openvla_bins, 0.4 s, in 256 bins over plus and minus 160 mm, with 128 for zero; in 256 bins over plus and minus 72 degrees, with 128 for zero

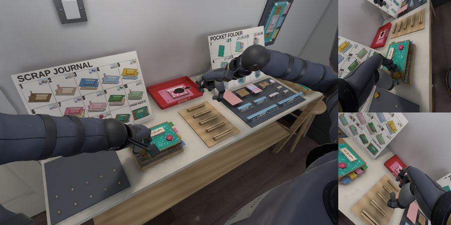R 149 -61 692, -5 72 69, -71 -51 48, 24, tips 17 20 106, 17 74 108, 7 44 74, -10 40 66, -22 39 60. L -91 129 610, -6 72 69, -39 62 -68, 16, tips 15 -30 124, 25 -62 126, 6 -61 124, -10 -43 56, -22 -42 52. Base. Camera 598, 6 -72 -69

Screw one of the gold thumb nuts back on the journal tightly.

128 128 128 128 128 128 64 128 128 128 128 128 128 128 128 128 128 128 128 128 128 128 128 128 128 127 142 141 3 127 131 130 128 127 128 128 127 129 128 128 128 128 128 127 128 128 128
